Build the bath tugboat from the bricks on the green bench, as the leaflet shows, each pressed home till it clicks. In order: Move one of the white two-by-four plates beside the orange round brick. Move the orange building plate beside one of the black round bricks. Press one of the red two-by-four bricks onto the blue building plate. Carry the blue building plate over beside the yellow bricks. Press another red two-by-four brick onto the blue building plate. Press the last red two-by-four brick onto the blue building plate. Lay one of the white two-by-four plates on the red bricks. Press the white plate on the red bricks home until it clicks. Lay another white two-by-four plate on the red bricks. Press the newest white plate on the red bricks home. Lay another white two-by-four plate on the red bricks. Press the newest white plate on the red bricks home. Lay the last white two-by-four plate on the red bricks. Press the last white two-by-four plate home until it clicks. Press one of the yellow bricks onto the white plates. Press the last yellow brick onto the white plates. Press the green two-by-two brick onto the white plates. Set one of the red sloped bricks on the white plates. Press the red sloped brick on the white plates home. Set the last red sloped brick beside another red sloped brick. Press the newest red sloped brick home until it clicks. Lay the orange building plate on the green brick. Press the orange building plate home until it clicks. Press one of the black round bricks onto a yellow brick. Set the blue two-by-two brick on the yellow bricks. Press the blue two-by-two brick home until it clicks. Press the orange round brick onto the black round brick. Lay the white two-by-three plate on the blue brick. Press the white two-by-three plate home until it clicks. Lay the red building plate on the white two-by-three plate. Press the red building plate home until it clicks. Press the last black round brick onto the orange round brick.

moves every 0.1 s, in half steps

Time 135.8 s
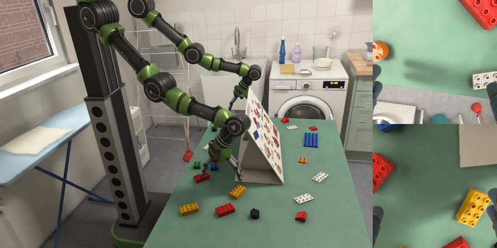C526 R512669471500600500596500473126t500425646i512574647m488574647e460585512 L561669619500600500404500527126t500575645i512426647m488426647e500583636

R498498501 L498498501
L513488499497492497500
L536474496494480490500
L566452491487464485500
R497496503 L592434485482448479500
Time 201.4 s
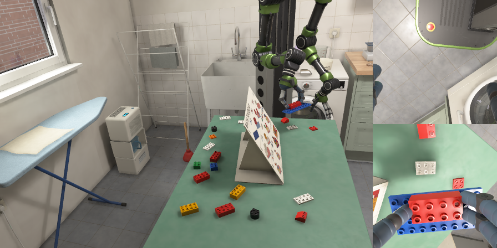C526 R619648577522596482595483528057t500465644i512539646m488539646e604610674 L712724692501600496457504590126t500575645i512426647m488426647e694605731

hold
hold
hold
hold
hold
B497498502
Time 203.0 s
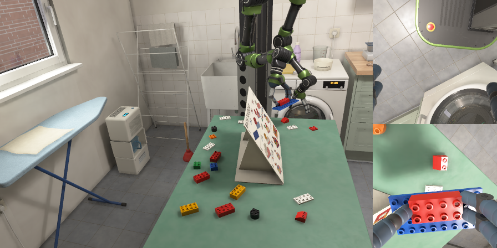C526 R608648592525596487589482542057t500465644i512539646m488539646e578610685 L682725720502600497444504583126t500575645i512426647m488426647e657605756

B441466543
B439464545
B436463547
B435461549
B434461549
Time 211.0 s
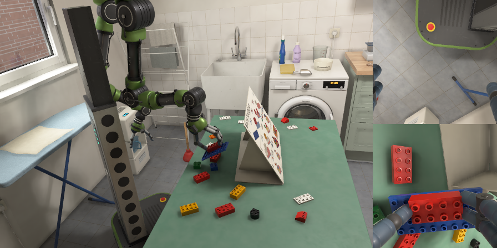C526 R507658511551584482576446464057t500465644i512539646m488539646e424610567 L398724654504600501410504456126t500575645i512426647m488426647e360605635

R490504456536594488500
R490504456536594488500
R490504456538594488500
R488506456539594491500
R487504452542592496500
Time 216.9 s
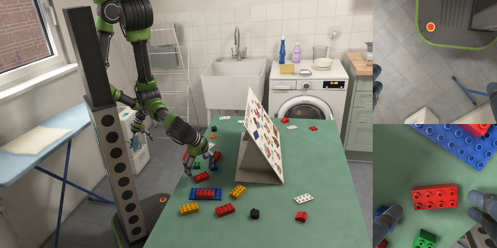C526 R492674489500600500410500456080t500451645i512548646m488549646e440613559 L398724654504600501410504456126t500575645i512426647m488426647e360605635

R500530498
R500526498
R500516500
hold
hold
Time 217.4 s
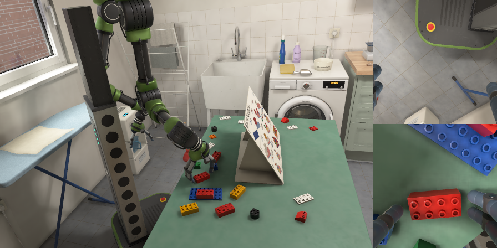C526 R492679488499600500410499456080t500451645i512548646m488549646e440613558 L398724654504600501410504456126t500575645i512426647m488426647e360605635

hold
Rt500504500i500495500m500495500
Rt500512500i500488500m500487500
Rt500512500i500487500
Rt500512500i500488500m500488500
Rt500502500i500499500m500499500
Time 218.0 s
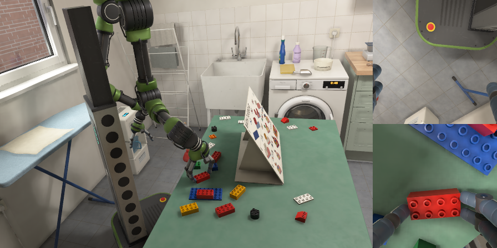C526 R492679488499600500410500456060t500461646i512538647m488538646e440613558 L398724654504600501410504456126t500575645i512426647m488426647e360605635

Rt500512498i500492499m500492499
Rt500523494i500484497m500483497
Rt500529492i500478496m500478496
R500494500t500527493
R501470494500506500500t500528492i500475495m500475495
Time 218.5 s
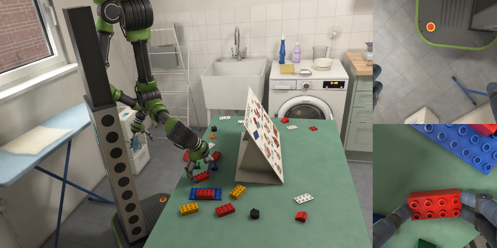C526 R492678488499600500410500456057t500464645i512538646m488538646e440613558 L398724654504600501410504456126t500575645i512426647m488426647e360605635

R502444484500516500500
R506436458500540500500
R510446432500564500500
R513468413500582502500
R513490411500586502500
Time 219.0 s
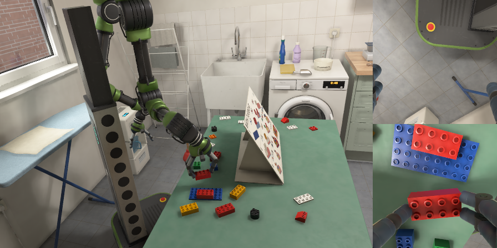C526 R494668477499600501400499492057t500464645i512538646m488538646e442613555 L398725654504600501410504456126t500575645i512426647m488426647e360605635

R510524431500568502500
R506550456498544500500
R502548482
R499528494
R498508500498502500500
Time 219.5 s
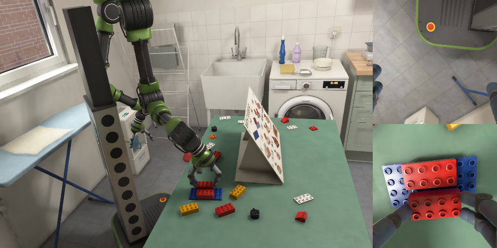C526 R495675469499600501402499518057t500464645i512538646m488538646e443613550 L398724654504600501410504456126t500575645i512426647m488426647e360605635

hold
R500500502
hold
R501500496
R502502490500498502500
R503504488499498504500
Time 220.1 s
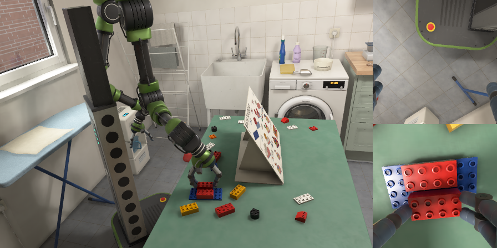C526 R495675468499600501402499518057t500464645i512538646m488538646e444613550 L398724654504600501410504456126t500575645i512426647m488426647e360605635

hold
R501504496
R500504500
R500506500
R500506502
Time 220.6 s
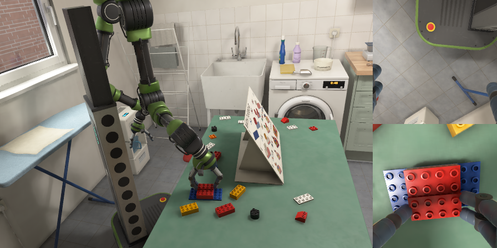C526 R495676467497600500402497518057t500464645i512538646m488538646e444613548 L398724654504600501410504456126t500575645i512426647m488426647e360605635

R500506502
hold
hold
R500516502
R500526502
R500536502
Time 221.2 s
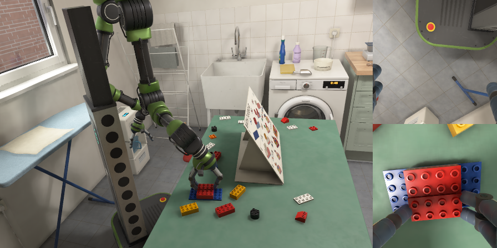C526 R495677467497600500402498518057t500464644i512538646m488538646e444613548 L398725654504600501410504456126t500575645i512426647m488426647e360605635

R500544502
R500540502
hold
hold
hold
R498516501t500514498i500487499m500487499
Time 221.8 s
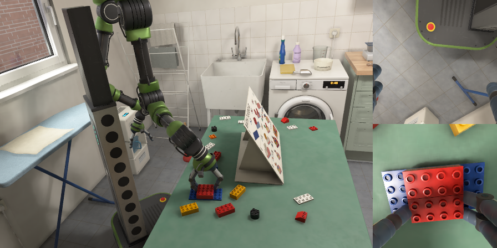C526 R496678467498600499402498518057t500465644i512539646m488539646e445613548 L398725654504600501410504456126t500575645i512426647m488426647e360605635

R497500503t500499500i500499500m500499500
R500492502t500498500i500501500m500501500
R500490502t500498500i500503500m500503500
R500488502t500498500i500504500m500504500
R497486503t500491501i500508500m500508500
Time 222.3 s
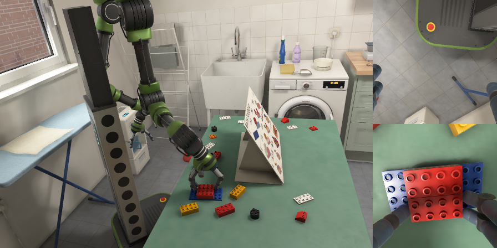C526 R496677467497600500402497518063t500461644i512542646m488542646e444613548 L399724653503600501410504456126t500575645i512426647m488426647e360605635

R497482503t500490501m500508500
R500478502t500492501m500505500
R500472500t500496501m500501500
R502462499500496500500
R503442495500480500500
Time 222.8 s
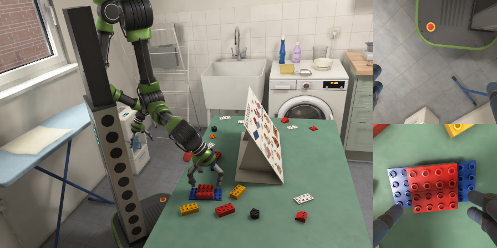C526 R495672467497600500402497517080t500451645i512548646m488548646e444613549 L398724654504600501410504456126t500575645i512426647m488426647e360605635

R505428489500458498500
R509440481502432499500
R510466476502414499500
R513488472504402501500
R513496470502398500500
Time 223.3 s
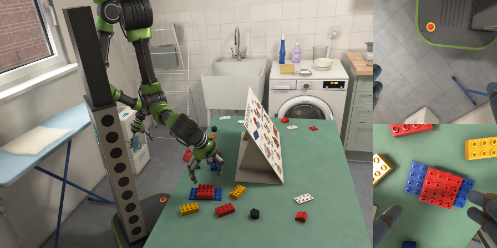C526 R497662463498600499405498470080t500451645i512548646m488548646e449612538 L398724654504600501410504456126t500575645i512426647m488426647e360605635

R515498471496400499500
R515498473489402495500
R512498474473408494500
R512498476457412492500
R511500478448414494500
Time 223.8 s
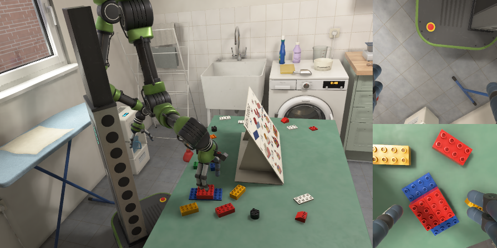C526 R500662457504599486446491416080t500451645i512548646m488548646e453609528 L398724653504600501410504456126t500575645i512426647m488426647e360605635

R511500480447412500500
R511500478451410507500
R509500480456410514500
R509500480462408520500
R509498480467406525500
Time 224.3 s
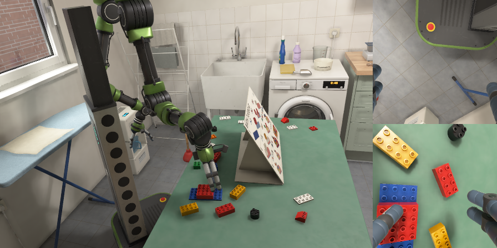C526 R503663451519590460508458409080t500451645i512548646m488548646e453610533 L398724654504600501410504456126t500575645i512426647m488426647e360605635

R511498480475406529500
R511498480480406532500
R511498480487406536500
R509498480495406540500
R512496476504408544500
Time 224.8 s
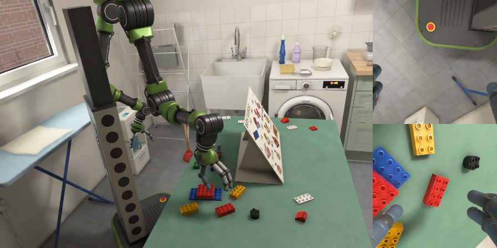C526 R505662447525590464571457445080t500451645i512548646m488548646e457609530 L398724654504600501410504456126t500575645i512426647m488426647e360605635

R512496474514410546500
R515496471525416549500
R515498471534420549500
R516504469533420545500
R515516471527418533500
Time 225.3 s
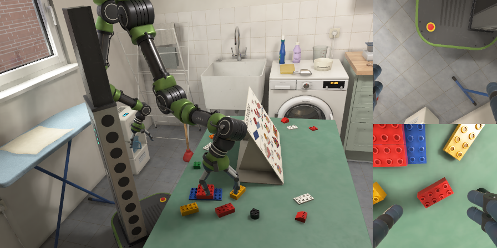C526 R508663441507599492600492497080t500451645i512548646m488548646e471600514 L399724654504600501410504456126t500575645i512426647m488426647e360605635

R511544478516430520500
R507564487506446508500
R501558494501470502500
hold
R500510500498496500500
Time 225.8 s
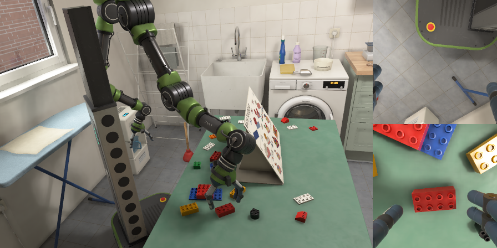C526 R510673438499600501595501532080t500451645i512548646m488548646e476595509 L399724654504600501410504456126t500575645i512426647m488426647e360605634

hold
hold
hold
R496512501
R494524501500502498500
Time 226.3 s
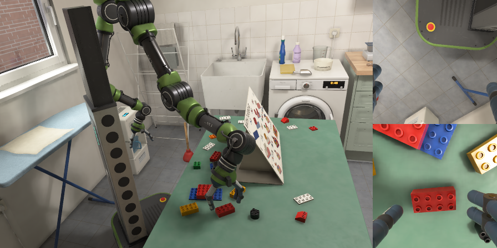C526 R510674438499600500594501533080t500451645i512548646m488548646e476596510 L399724654504600501410504456126t500575645i512426647m488426647e360605635

R494530501
R498524501
R500514502
hold
hold
